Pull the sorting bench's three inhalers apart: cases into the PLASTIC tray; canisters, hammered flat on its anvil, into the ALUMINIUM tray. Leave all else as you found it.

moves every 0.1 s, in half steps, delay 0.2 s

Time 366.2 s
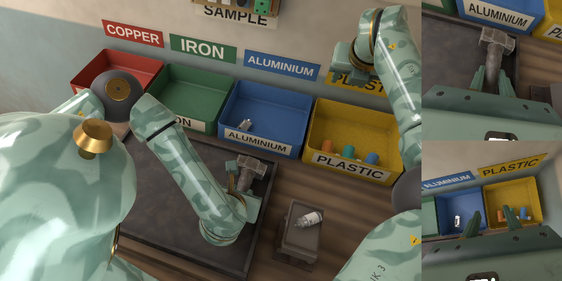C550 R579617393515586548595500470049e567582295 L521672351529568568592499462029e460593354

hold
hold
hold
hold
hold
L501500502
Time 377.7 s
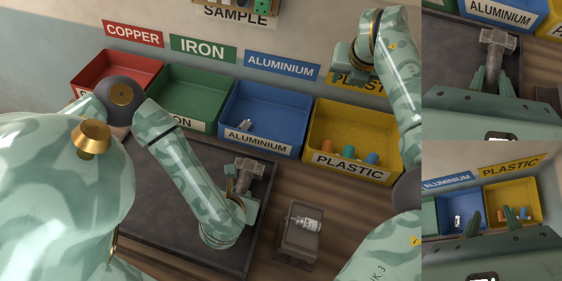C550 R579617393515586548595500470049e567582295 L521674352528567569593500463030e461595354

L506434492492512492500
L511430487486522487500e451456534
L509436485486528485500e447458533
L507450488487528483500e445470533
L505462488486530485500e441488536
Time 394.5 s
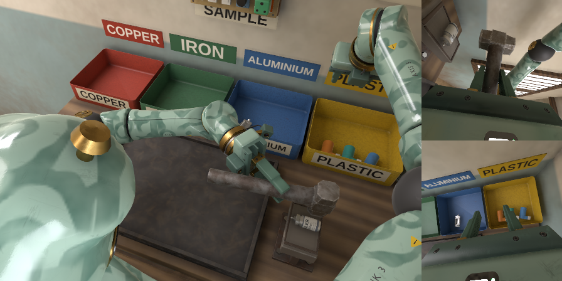C550 R579617393515586548595500470049e567582295 L535637323554508416506400494030e433632369

L494318491522502444500
L492424492510502477500
hold
hold
hold
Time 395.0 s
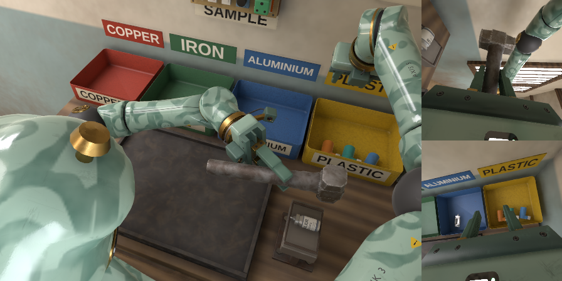C550 R578617393515586548595500470049e567583295 L535617322554503416484402486030e433629370

hold
L502634499480496541500
L503732503467496571500
L500556500491500513500
L497324495523500440500
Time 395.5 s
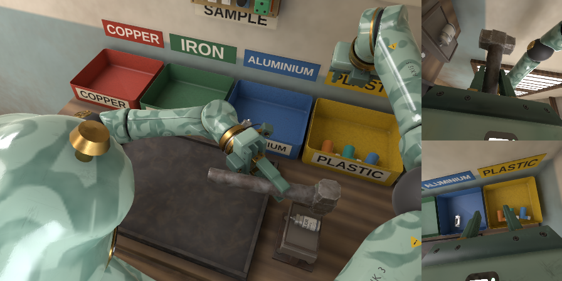C550 R578617393515586548595500470049e567582295 L535637323555508417506400495030e433632369

L494320491523500446500
L492424492510502477500
hold
hold
hold
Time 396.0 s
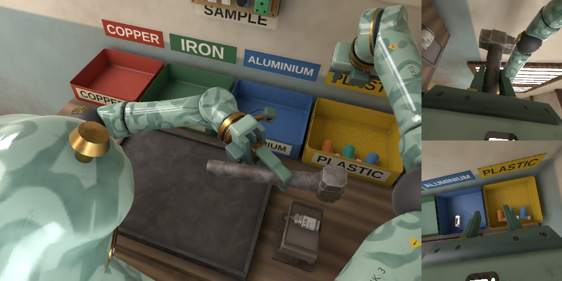C550 R578617393515586548595500470049e567583295 L535617322555503416484402486030e433629370

hold
L500634500480498541500
L501730502467496571500
L498552499491498513500
L497346495522500449500e498446523
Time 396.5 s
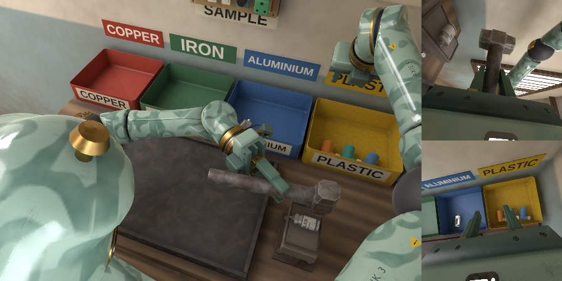C550 R578617393515586548595500470049e567582295 L535638323554508416506400495030e433632368

L497460495508500492500e501468512
L496648499482500550500e504534482
L499544504495500512500e501516496
L500324500521500440500e499454521
L496322493523500446500e503444520
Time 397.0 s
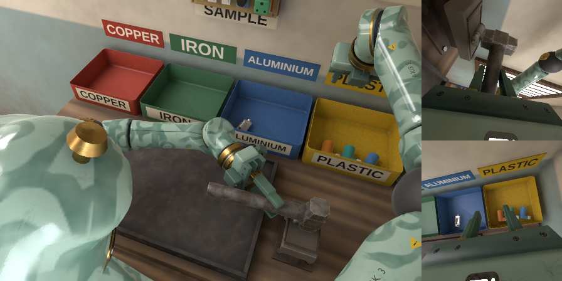C550 R578617393515586548595500470049e567582295 L535643323554506416511401499032e432636367

L491426490510502477500e502480506
L496492501500500494500e500504500
L501496504e499504498
Le501504498
hold
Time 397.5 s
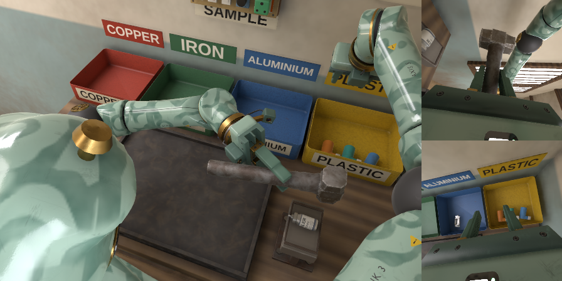C550 R579617393515587548595500470049e567583295 L535618323555502416484402487030e432628370

L498518499497500503500
L498636507482500540500
L497718511470502568500
L495540503492502510500
L497348495520500449500
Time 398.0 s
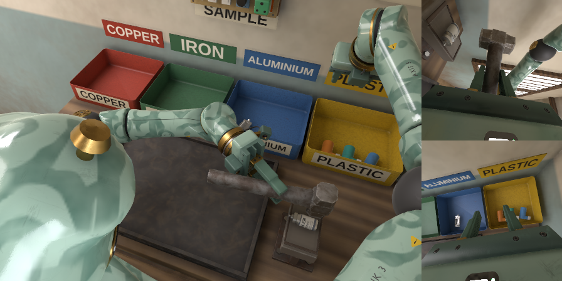C550 R579617393515586548595500470049e567582295 L534638324553508416507400495030e432632369

L498458494506500492500
L497646497482498548500
L499538502494498510500
L498326501522502442500
L496320493522502444500
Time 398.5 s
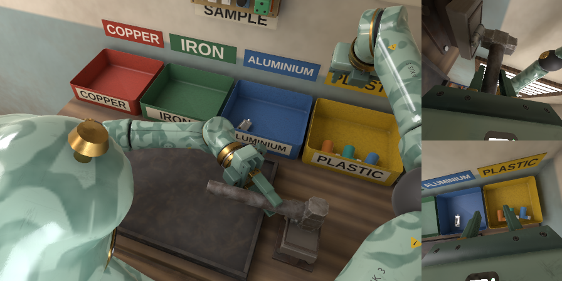C550 R578617393515586548595500470049e567583295 L534644324553506415511401499032e432636367

L491430490
hold
hold
L500494500499500496500
hold
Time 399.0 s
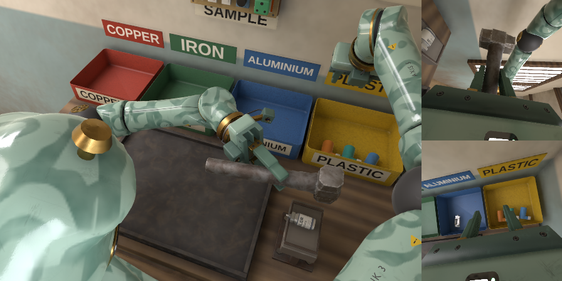C550 R579617393515587548595500470049e567582295 L534618324553503415484402487030e432629370

L498566501491500519500
L496700509473498563500
L494648508479498545500
L493408498510502466500
L494306493528500441500
